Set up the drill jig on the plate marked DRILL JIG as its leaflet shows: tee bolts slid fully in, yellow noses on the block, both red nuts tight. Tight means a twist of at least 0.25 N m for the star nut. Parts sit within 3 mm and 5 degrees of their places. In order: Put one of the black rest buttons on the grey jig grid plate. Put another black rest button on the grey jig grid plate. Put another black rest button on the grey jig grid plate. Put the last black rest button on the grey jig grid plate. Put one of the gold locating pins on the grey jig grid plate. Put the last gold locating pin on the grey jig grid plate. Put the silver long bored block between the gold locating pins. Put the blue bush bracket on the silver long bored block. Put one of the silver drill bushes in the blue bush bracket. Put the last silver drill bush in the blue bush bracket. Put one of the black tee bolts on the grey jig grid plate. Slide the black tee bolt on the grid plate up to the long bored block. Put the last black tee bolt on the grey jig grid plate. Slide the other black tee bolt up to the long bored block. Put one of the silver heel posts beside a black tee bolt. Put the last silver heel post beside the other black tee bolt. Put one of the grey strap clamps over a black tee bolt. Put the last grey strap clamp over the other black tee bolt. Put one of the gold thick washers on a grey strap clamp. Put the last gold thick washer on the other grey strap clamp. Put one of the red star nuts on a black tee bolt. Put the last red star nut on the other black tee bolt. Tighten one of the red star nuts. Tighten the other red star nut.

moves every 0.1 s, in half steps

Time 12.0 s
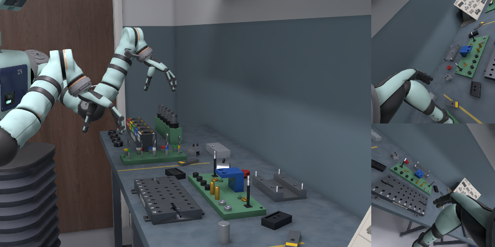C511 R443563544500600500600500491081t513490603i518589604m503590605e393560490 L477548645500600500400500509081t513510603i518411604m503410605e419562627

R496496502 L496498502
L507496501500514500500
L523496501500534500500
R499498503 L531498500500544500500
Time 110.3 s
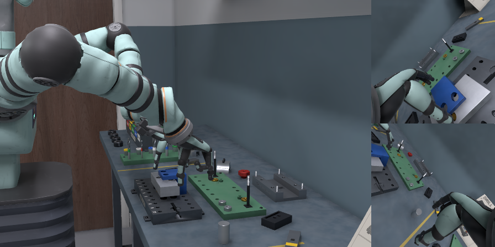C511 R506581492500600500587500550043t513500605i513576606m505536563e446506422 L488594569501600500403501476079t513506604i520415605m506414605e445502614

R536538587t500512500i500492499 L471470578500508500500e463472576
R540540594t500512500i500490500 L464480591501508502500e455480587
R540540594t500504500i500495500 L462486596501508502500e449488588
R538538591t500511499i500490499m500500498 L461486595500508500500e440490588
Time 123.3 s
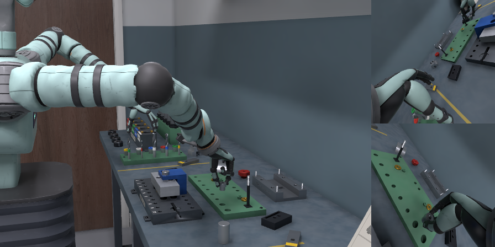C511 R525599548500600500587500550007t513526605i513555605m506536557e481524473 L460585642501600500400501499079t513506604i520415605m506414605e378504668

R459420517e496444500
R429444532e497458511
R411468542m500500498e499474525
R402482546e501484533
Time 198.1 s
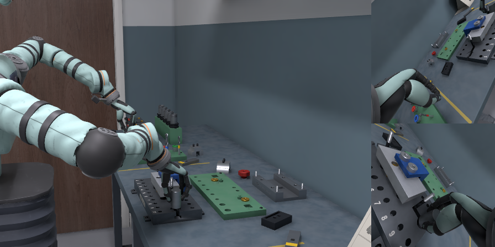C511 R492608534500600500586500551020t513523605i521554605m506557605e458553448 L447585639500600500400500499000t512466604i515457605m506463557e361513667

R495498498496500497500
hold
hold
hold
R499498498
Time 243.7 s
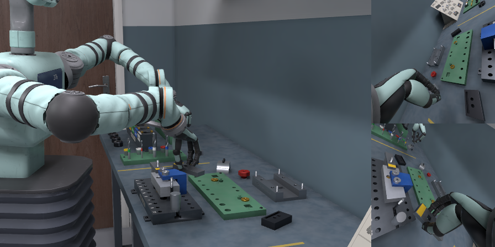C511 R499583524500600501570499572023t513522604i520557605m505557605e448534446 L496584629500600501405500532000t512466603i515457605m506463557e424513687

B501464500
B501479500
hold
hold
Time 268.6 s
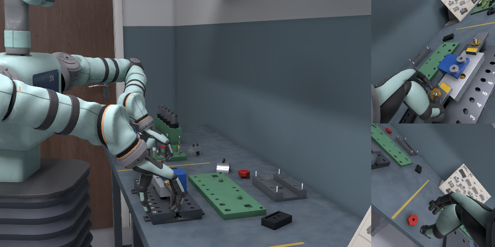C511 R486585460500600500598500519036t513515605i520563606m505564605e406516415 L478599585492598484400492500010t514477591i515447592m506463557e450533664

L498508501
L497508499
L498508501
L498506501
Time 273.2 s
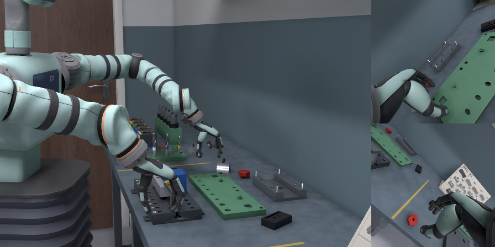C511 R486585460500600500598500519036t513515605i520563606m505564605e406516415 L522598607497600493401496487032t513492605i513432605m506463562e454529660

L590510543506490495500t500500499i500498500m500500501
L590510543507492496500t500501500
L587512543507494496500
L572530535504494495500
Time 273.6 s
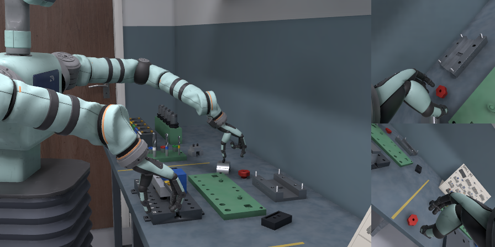C511 R486585460500600500598500519036t513515605i520563606m505564605e406516415 L543601616499600498402498481032t513491604i513430605m506463563e461533652

L554548526504494495500
L528548515
L507538505
L498520501
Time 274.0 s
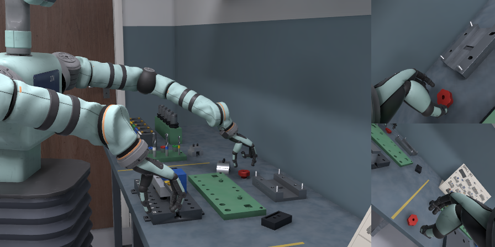C511 R486585460500600500598500519036t513515605i520563606m505564605e406516415 L550612620500600500402500478032t513491605i513430605m506463563e464541645

hold
L497498499
hold
L498500501500498500500
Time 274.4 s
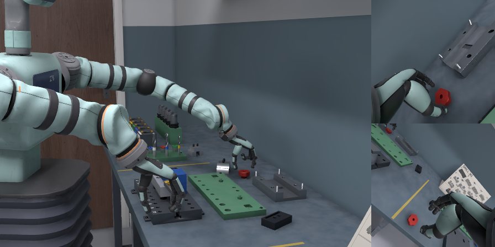C511 R486585460500600500598500519036t513515605i520563606m505564605e406516415 L550612620500600500402500478032t513491605i513430605m506463563e464542645

L498510501500496500500
L496518502500496500500
L496520500
L496514502
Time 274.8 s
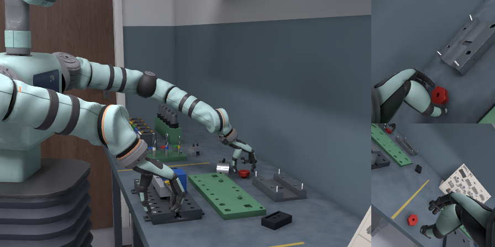C511 R486585460500600500598500519036t513515605i520563606m505564605e406516415 L550616620500600500403500476032t513491605i513430605m506463563e464544644

L498506501
hold
hold
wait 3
L496496502
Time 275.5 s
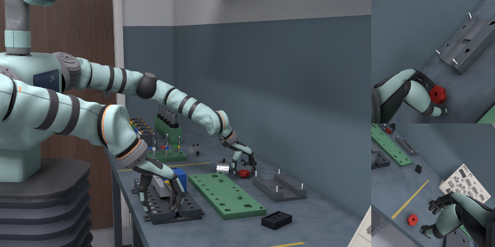C511 R486585460500600500598500519036t513515605i520563606m505564605e406516415 L550617620500600500403500476032t513491605i513430605m506463563e465545643

hold
hold
hold
L497496499500498500500t500495500i500505500
hold
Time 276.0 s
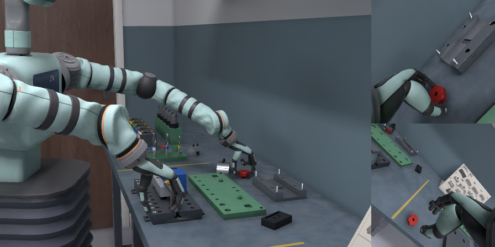C511 R486585460500600500598500519036t513515605i520563606m505564605e406516415 L550617620500600500403500475029t513489605i513432605m506463563e464545643

Lt500495500i500505500
L498496501500502500500t500496500i500505500
Lt500496500i500505500
L496498502500498500500t500496500i500505500
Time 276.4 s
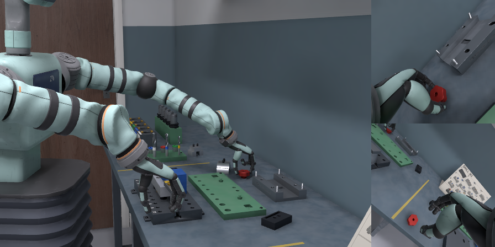C511 R486585460500600500598500519036t513515605i520563606m505564605e406516415 L550617620500600500403500476023t513485605i513437605m506463563e464544643

Lt500498500i500501500
L497498499500500500500t500494499i500505499m500500499
Lt501490498i501510498m500500497
L498496501t501489498i501511498
Lm500500497
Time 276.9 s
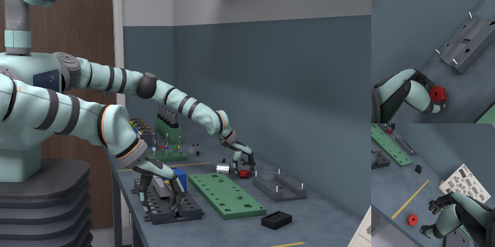C511 R486585460500600500598500519036t513515605i520563606m505564605e406516415 L550617620500600500403500475020t513484605i513438605m506463560e465545643

Lt500494499i501507499m500500497
Lt500495499i501506499
Li500506499m500500497
hold
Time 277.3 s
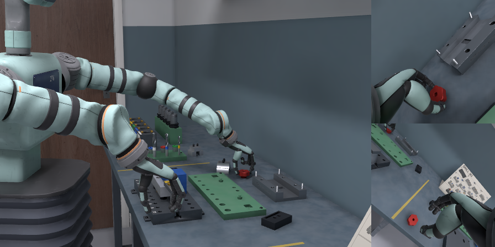C511 R486585460500600500598500519036t513515605i520563606m505564605e406516415 L550617620500600500403500475021t513484604i513438605m506463556e465544643

Li500505499
hold
hold
L496478500
L494458497500502500500e501472511
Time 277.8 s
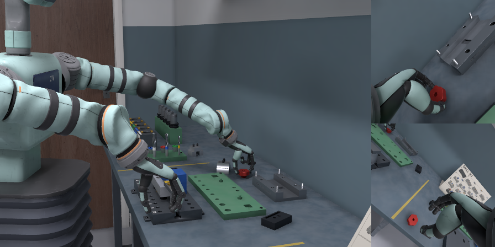C511 R486585460500600500598500519036t513515605i520563606m505564605e406516415 L550616620500600500403500475021t513484604i513438605m506463556e464544644

L485440485500504500500e499460516
L473430469500506500500
L461434450500506500500t500493499i501507499
L450444438500508500500t500492499i501508499m500500499
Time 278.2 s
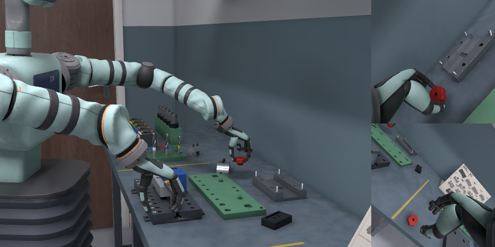C511 R486585460500600500598500519036t513515605i520563606m505564605e405516415 L545603613501600500402501479021t513484604i513438605m506463556e463535649

L447446433501508502500t500491499i501509499m500499498
L447448433499508503500t500490498i501510498
L450450434498508501500t500489498i501512498
L453454441498506501500t500488498m500500499
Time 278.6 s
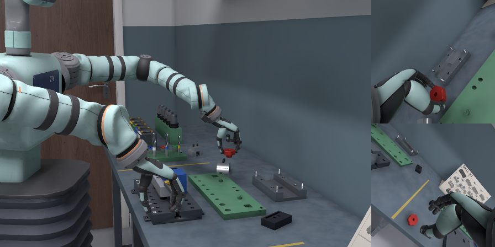C511 R486585460500600500598500519036t513515605i520563606m505564605e406516415 L534592598501600500401501485021t513484604i513438605m506462554e462529650

L464464456501504502500
L475476470501504502500
L485486485t500490498i501510498
Lt501494499i501506499
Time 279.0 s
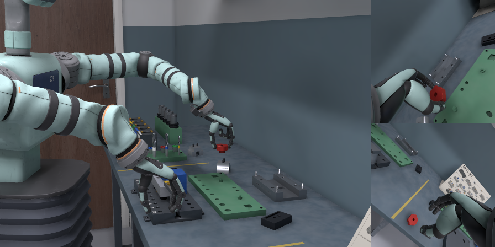C511 R486585460500600500598500519036t513515605i520563606m505564605e406516415 L528586591501600501401501488021t512483604i513438605m506462553e463526649

Lt500495499m500500501
Li500505499
Li500505499m500501502 B500499501
B496497509
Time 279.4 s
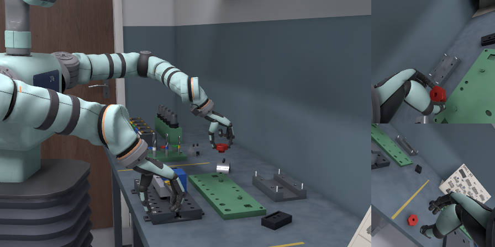C511 R486585460500600500598500520036t513515605i520563606m505564605e406516415 L528586591500600500401500487021t512484604i513438605m506463555e463526649

B490493525
B484487541
B479483553
B476480561
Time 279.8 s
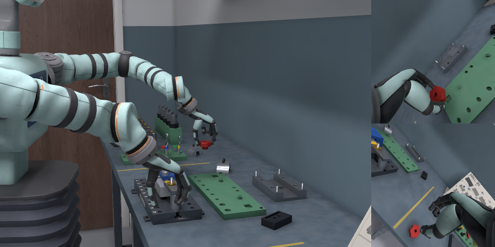C511 R489585469500600500594500533036t513515605i520563606m505564605e414516413 L512586605500600500403500474021t512484604i513438605m506463555e444526653

B475479564
B477481560
B480484551
B485488537
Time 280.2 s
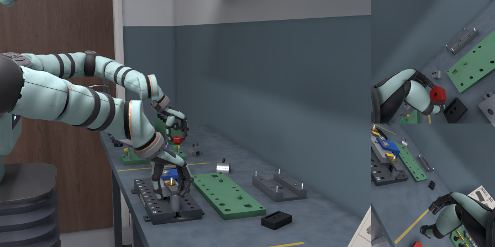C511 R491585479500600500587500548036t513515605i520563606m505564605e428516413 L491586617500600501409500458021t512484604i513438605m506463555e414526653

B492493521
hold
hold
hold
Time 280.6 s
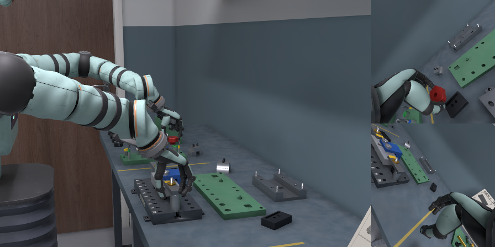C511 R492585482500600500586500550036t513515605i520563606m505564605e431516413 L489587620500600500410500456021t512484604i513438605m506463555e408526653

hold
hold
L489492479500502500500
L482492457500504500500
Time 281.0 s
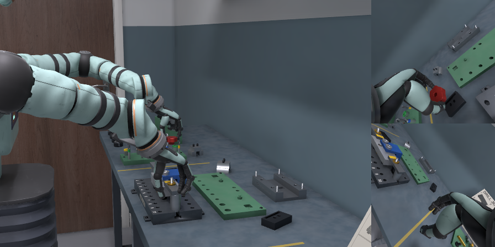C511 R491585481500600500586500550036t513515605i520563606m505564605e430516413 L487586616500600500410500457021t512484604i513438605m506463555e408526652

L478492437500506500500
L473490422500506500500
L468488413500508500500
L466488409500510500500i501506499
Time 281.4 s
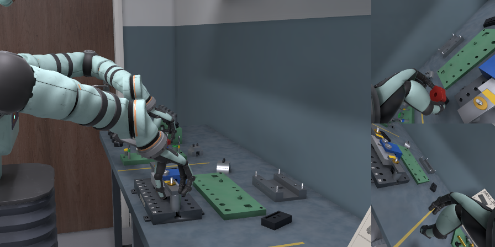C511 R492585481500600500586500550036t513515605i520563606m505564605e430516413 L481584599500600501407501462021t512484604i513438605m506463555e413525649

L469498415498508501500
L474508428498508501500
L481520456t501493499i501507499
L491526482t500494499i500506499
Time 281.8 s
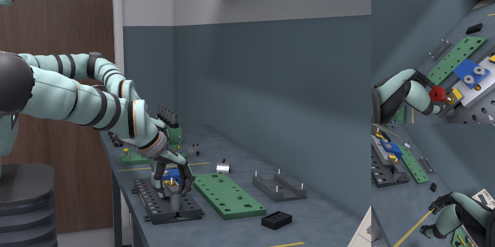C511 R492585481500600500586500550036t513515605i520563606m505564605e430516413 L477588585500600500406500466021t512484604i513438605m506463555e420526642

L495516496500502500500i500505499
L497504499
hold
hold
hold
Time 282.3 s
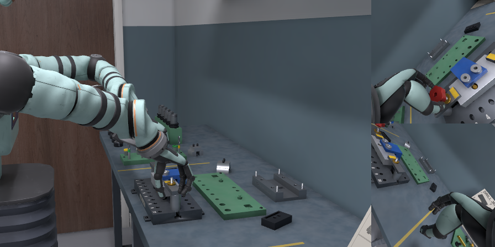C511 R492585481500600500586500550036t513515605i520563606m505564605e430516413 L477589585500600501406500467021t512484604i512438605m506463555e420528642

hold
L497498504
hold
L497496504
hold
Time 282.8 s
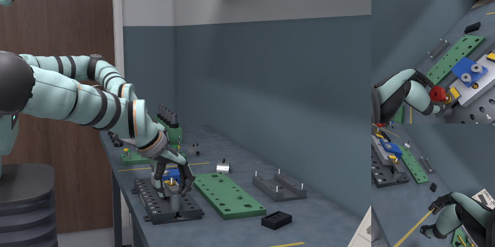C511 R492585481500600500586500550036t513515605i520563606m505564605e430516413 L477589585500600501406500467021t512484604i512438605m506463555e420528642

hold
hold
L500500500
hold
L499500498
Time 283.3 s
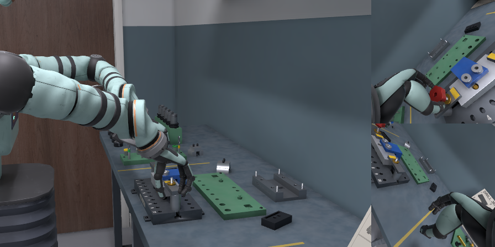C511 R492585481500600500586500550036t513515605i520563606m505564605e430516413 L477590585500600501406500467021t512484604i512438605m506463555e420528642

L497498499497500499500
hold
hold
hold
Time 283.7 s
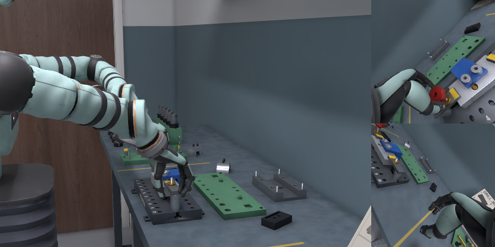C511 R492585481500600500586500550036t513515605i520563606m505564605e430516413 L477590585500600499406500467021t512484604i512438605m506463555e420529642

L498502501
L498504501
L498506501
L496506502502500499500
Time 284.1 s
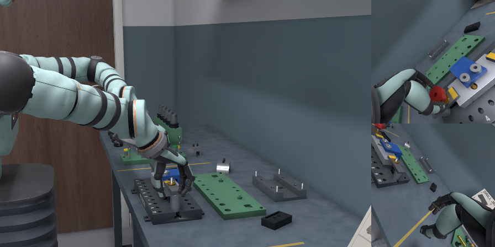C511 R492585481500600500586500550036t513515605i520563606m505564605e430516413 L477592585500600500406500467021t512484604i512438605m506463555e420530642

L496504502
L496504502
L498506501
L498506501
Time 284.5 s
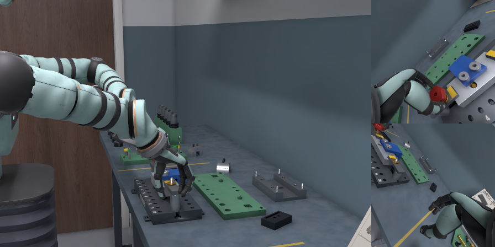C511 R492585481500600500586500550036t513515605i520563606m505564605e430516413 L478593585500600500406500467021t512484604i512438605m506463555e420531641

hold
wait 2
L496498502t500498500i500503500
L496498502500498500500t500500499i500501500
Lt500501500i500499500
